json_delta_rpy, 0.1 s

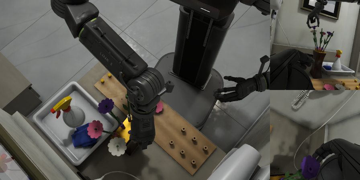R 528 63 1107, 0 -36 -93, 69 68 -26, 48, tips 15 11 105, 18 72 105, 3 70 106, -8 34 55, -18 33 50. L 196 201 925, 15 -87 -47, -91 6 -40, 81, tips 13 11 103, 17 -89 104, 3 -90 106, -11 -90 102, -24 -88 86. Base. Camera 687 201 1912, -29 -25 -92, -52 85 -6

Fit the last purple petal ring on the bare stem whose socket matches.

{"right": {"grip": 0.41}}
